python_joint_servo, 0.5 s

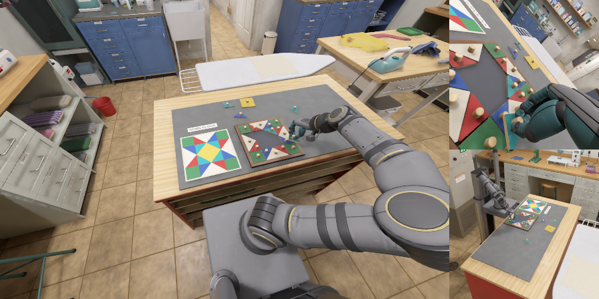R joints 133 38 93 117 -11 40 -49, 353 -254 76, 3 0 -100, 99 13 3, 8, tips 13 29 104, 18 50 105, 3 49 106. Torso joints 492. Base. Head -14 54. Camera 9 140 574, 56 -14 -81, -25 -97 0
arm.servo_j([2.317, 0.661, 1.616, 2.042, -0.190, 0.698, -0.856])
arm.gripper.move(0.008)
arm.move_thumb(0.013, 0.029, 0.104)
arm.move_index(0.018, 0.050, 0.105)
arm.move_middle(0.003, 0.049, 0.106)
torso.move(0.492)
base.move(0.000, 0.000, 0.000)
head.move(-0.250, 0.951)

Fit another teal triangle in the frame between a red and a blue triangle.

arm.servo_j([2.219, 0.765, 1.727, 2.138, -0.215, 0.811, -1.019])
arm.gripper.move(0.004)
arm.move_thumb(0.013, 0.030, 0.104)
arm.move_index(0.018, 0.048, 0.105)
arm.move_middle(0.003, 0.047, 0.105)
